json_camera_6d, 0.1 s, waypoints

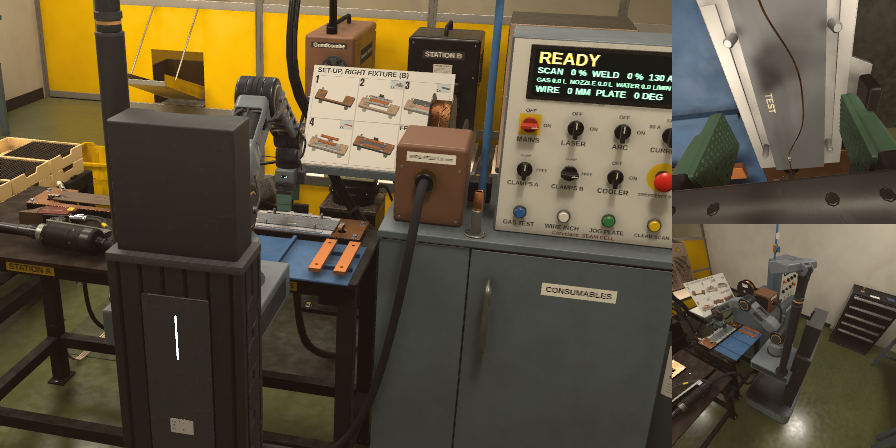R -132 -64 2234, -2 93 37, 18 -36 91, 85. Base. Camera 870, 2 -93 -37
{"arm": {"position": [-0.132, -0.064, 2.234], "rotation": [-0.983, -0.087, 0.161, 0.182, -0.363, 0.914], "gripper": 0.085}, "base": [0.000, 0.000, 0.000]}

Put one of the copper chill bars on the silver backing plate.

{"arm": {"position": [-0.091, -0.034, 2.160], "rotation": [-0.912, 0.135, -0.387, -0.409, -0.353, 0.841], "gripper": 0.062}, "base": [0.000, 0.000, 0.000]}
